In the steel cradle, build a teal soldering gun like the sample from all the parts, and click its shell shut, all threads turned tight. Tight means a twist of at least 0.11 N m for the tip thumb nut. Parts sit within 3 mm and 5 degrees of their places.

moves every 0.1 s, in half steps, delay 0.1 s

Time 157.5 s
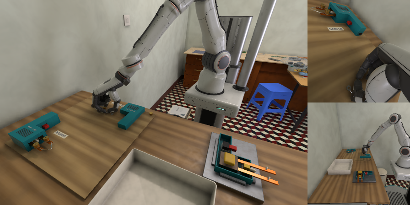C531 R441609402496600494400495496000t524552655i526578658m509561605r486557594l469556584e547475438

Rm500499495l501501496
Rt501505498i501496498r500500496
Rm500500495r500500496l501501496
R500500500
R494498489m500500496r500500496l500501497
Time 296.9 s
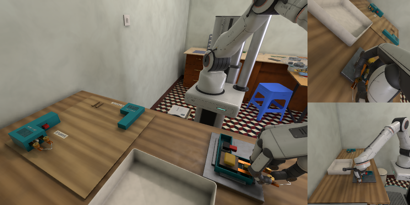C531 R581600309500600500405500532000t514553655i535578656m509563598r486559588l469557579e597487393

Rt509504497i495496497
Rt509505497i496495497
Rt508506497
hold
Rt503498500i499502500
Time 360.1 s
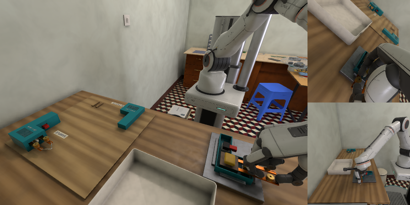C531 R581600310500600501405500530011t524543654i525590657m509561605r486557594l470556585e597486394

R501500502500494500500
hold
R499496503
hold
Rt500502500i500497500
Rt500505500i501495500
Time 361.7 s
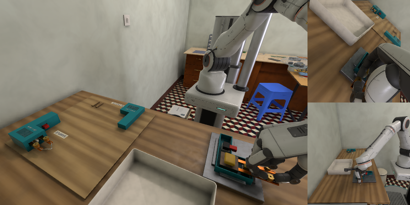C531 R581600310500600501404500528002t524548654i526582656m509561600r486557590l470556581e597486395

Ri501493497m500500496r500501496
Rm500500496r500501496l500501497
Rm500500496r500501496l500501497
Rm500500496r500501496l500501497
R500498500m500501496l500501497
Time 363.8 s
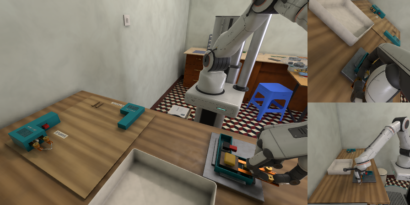C531 R581600309500600501405500530001t524550654i526581657m509564589r486561580l469559573e597486394

R501498502500512500500
R501498502500512500500
R499498503500514500500
R499500503500514500500
R501500502500512500500
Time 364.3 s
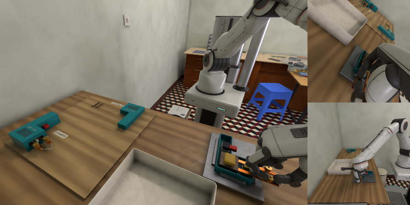C531 R581600309500600501409500542001t523550654i526581657m509564589r486561580l469559573e597489391

R501498502500512500500
R499498503500514500500
R499498503500514500500
R501498502500512500500
R501498502500512500500
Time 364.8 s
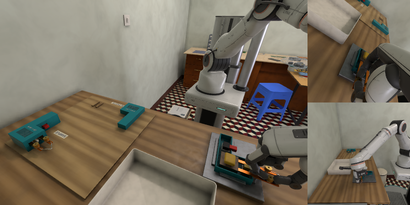C531 R581600309500600501415500553001t523550654i526581657m509564589r486561580l469559573e596491389

R501500502499512498500
R501500502499512498500
R501498502500512500500
R501498502500514500500
R501498502500512500500
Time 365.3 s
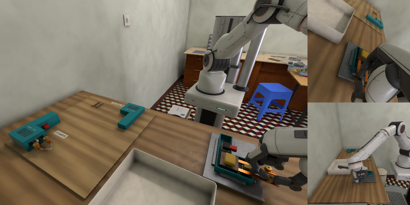C531 R581600309500600500422500562001t523550654i526581657m509564589r486561580l469559573e596494386

R501498502500512500500
R501498502500512500500
R501498502500514500500
R501498502500512500500
R499498503500494500500t506515493r500501499
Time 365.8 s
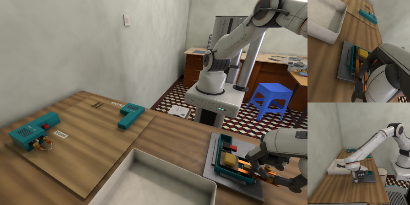C531 R581600309500600500431500572001t522550654i526581657m509564589r486561580l469559573e595497384

hold
hold
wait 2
Rt503508497i502492496
Rt500501500i500499500
Rt500499500i500501500
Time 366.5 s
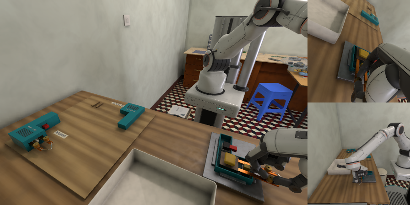C531 R581600309500600500427500569001t523550654i526581657m509564589r486561580l469559573e595496385

Rt500498500i499502500
Rt501498499i500502499
Rt501497500i500502500
Rt501493500i499508499m500499506r500497504l501498503
Rt501495501i499506500m500498510r500498504l500498504
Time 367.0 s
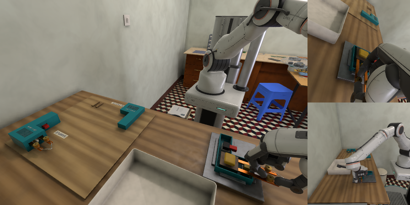C531 R581600309500600500428500569006t523547653i525584657m509564589r486561580l469559573e595496385

Rt500498501m500498511r500497509l501497508
Rt500501501m499500508l500499505
Rm499500506r500500505
Rr500500503l501500502
Rr500500503l501500502
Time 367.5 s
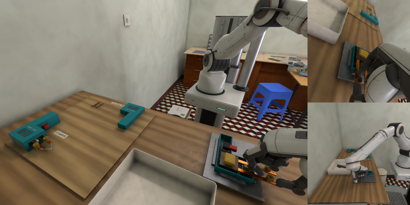C531 R581600309500600500428500569012t524543655i524590657m509561603r486558589l469556580e595496385

Rm500501501r500500503l501500502
Rm500501501r500499502l500500502
R501498502500498500500r500499502
R501500504498496501500l500499502
R500500506498490501500l501499501
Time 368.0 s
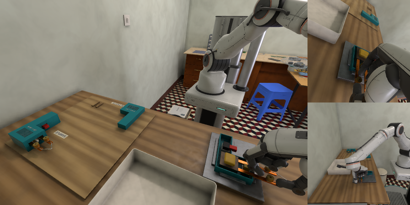C531 R581600309500600500427500568012t524543655i524591657m509562605r486557594l469556584e595496385

R500498504500480500500
R499496503500474500500
R499498503500470500500
R499498503498468501500
R499498503498470501500
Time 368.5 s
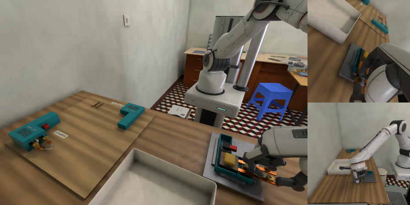C531 R581600309500600500414500550012t524543655i525591657m509562605r486557594l470555584e596491389

R499496503500472500500
R499496503500476500500
R499498503500482500500
R499498503498488501500
hold
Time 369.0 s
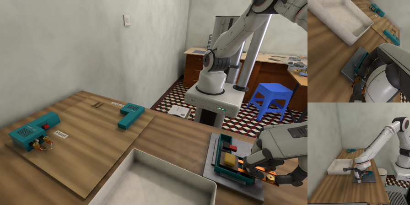C531 R581600309501600500404501529012t524543655i525591657m509562605r486557594l470555584e597486395

R501498502500498500500
R501496502
hold
hold
Rt501505500i501494500
hold
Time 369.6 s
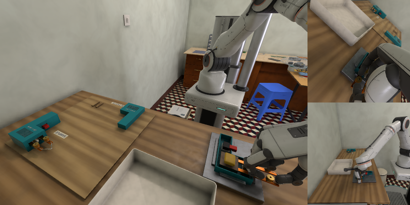C531 R581600309501600500404501528011t524544655i525591657m509562605r486557594l470555584e597486395

R499498503t500504500i501494500
Rt500502500i501494500
Rt499497499i500494499
Rt500498499i500498499
Rt501506497i501494496m500500498r500501498l500501498
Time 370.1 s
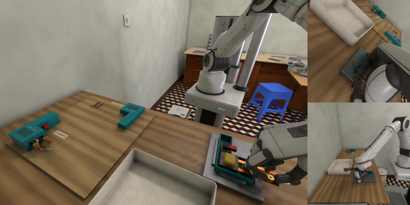C531 R581600309500600500404500528005t524546655i526582658m509562605r486557594l470555584e597486395

Rt501512496i502489494m500500495r500500496l501500496
Rt501507498i501493496r500500496l501501496
Rt501507498i501492497m500500495r500500496l501501496
Rm500500496r500500496l501501496
Rm500500496r500500496
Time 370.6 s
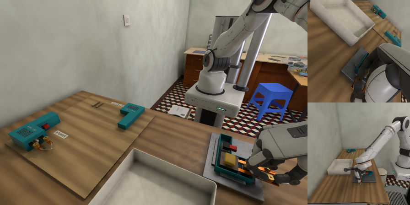C531 R581600309501600500404501528002t524548654i526581657m509562599r486557589l470557579e597486395

Rm500500496r499501496l500501497
Rt501507497m500500496r499501496l500501497
Rm500500496r500501496l500501497
Rm500501496r500501496l500501497
hold
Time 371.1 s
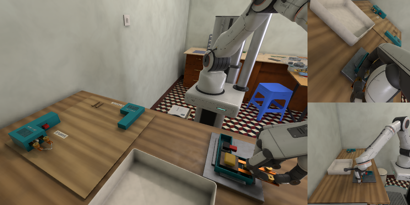C531 R581600309501600500404501528002t524549654i526581657m509562591r486558582l470558574e597486395

Rm500502498r499502498l500501499
hold
hold
Rr500502499
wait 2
R499498503500504500500
R501498502500508500500
R501498502500512500500
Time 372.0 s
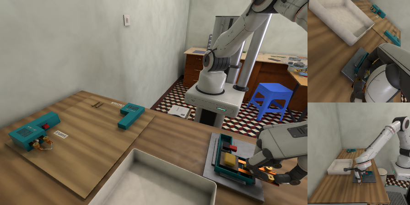C531 R581600309501600500404500530003t524548654i526581657m509564589r486561579l469559572e597486394

R499498503500514500500
R498498501500514500500
R501498502500512500500
R501498502500512500500
R499498503500512500500
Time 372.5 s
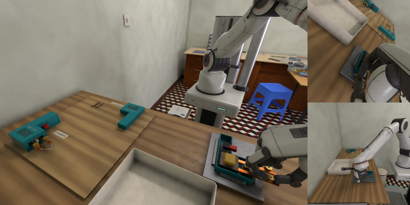C531 R581600309500600500409500541003t523549654i526581657m509564589r486561579l469559572e597489392

R501498502500512500500t502509496i502490495
R501498502500512500500t502507497i501492496m500500499
R501498502500514500500t503508497i502491495
R500498500500514500500t503510496i502489494
R501498502500512500500t503512495i502488493
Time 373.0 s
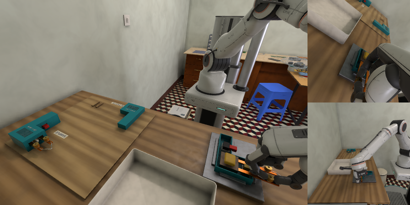C531 R581600309500600500415500552003t523549654i526581657m509564589r486561579l469559572e597491389

R501498502500512500500t503513494i503487493
R501498502500512500500t503514494i503485492
R501498502500514500500t503516493i503484491
R501496502497514499500t503512495i502487493l500500499
R501498502499512498500
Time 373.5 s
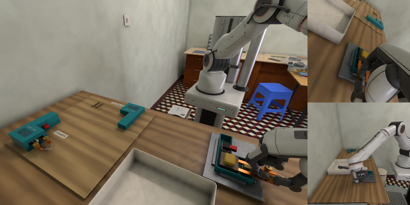C531 R581600309500600500422500562001t524550654i526581656m509564589r486561579l469559572e596494386

R501498504500512500500t502510495i502489494
R501498502500512500500t503512494i502487493
R501498502500512500500t503514494i502485492
R501496502500512500500t503516493i503484491
R501496502500514500500
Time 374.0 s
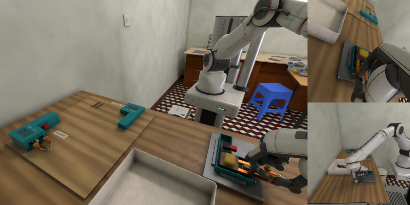C531 R581600309500600500429500571001t523550654i526581656m509564589r486561579l469559572e595496384

R501498502500514500500
R501498502500512500500t505515493
R501496502499512498500
R501498502499510498500
R501498502500508500500
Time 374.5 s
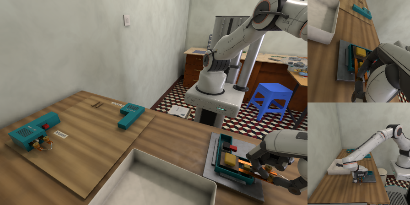C531 R581600309500600500439500579001t522550653i526580656m509564588r486561579l469559572e594499382

hold
R499498503500504500500
R499496503500504500500
R501498502500506500500
R499498503500500500500
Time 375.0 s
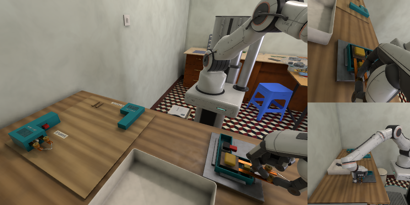C531 R581600309500600500442500581001t522550653i526580656m509564588r486561579l469559572e594500381

hold
hold
hold
hold
R501498502500506500500t507516492i503485492
R501498502500510500500
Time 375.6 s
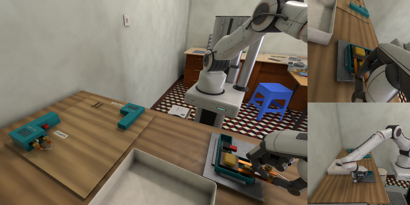C531 R581600309500600500442500581001t522550653i526580656m509564588r486561579l469559572e594500381

hold
hold
hold
R501498502500504500500
R501498502500508500500
hold
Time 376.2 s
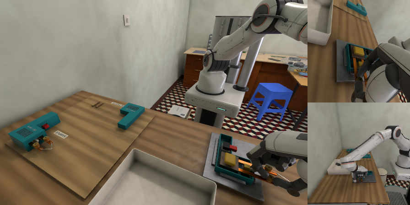C531 R581600308500600500445500584001t523550653i526580656m509564588r486561579l469559572e593501380

hold
R500498504498494501500
R500498504500486500500
R501498504500482500500
R499498503500484500500
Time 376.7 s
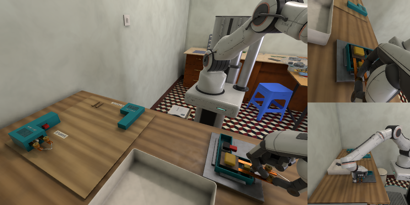C531 R581600309500600500443500582001t524550653i526580656m509564588r486561579l469559572e594500381

R499496503500490500500
hold
R501498504
R502498506
R503498507
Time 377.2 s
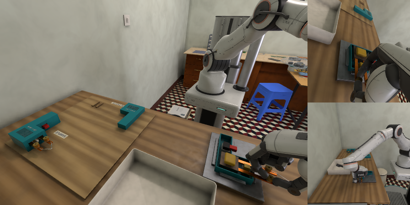C531 R581600309500600500436500577001t525550653i526580656m509564588r486561579l469559572e595498382

hold
hold
R500498504
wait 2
Rt503512495i502489495
Rt501504498i501496498
Rt500499500i500501500
Rt500499500
Rt500499500i499502500
Rt500498500i499502500
Rt500495500i499507500m500499503r500499502l500499502
